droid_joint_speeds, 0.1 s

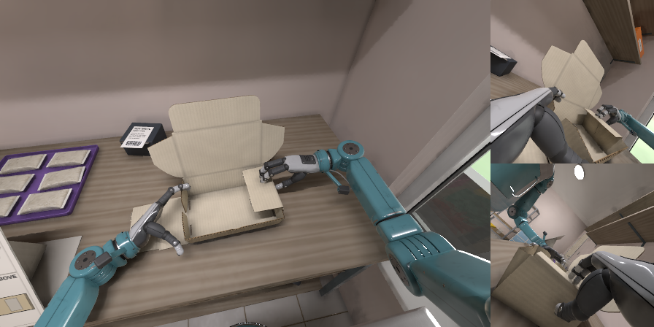R joints 30 24 -7 74 104 -84 -84, 486 -163 77, 8 67 -74, 8 74 67, 51, tips 15 14 125, 21 80 126, 4 79 126. L joints 4 22 -15 95 116 -45 -19, 422 76 78, -12 -99 -12, -97 14 -18, 96, tips 15 36 106, 21 -130 107, 5 -131 108. Torso joints 302. Base. Head -11 48. Camera 147 -15 556, 66 -13 -74, -20 -98 0

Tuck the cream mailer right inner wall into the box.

[0.00, 0.00, 0.00, 0.00, 0.00, 0.00, 0.00, 0.50, 0.000, 0.000, 0.000, 0.000, 0.000, 0.000, 0.000, 0.000, 0.000, -0.11, -0.05, 0.04, 0.02, 0.01, 0.04, -0.09, 0.00, 0.000, 0.000, 0.000, 0.000, 0.000, 0.000, 0.000, 0.000, 0.000, 0.000, 0.000, 0.000, 0.00, 0.00, 0.00]
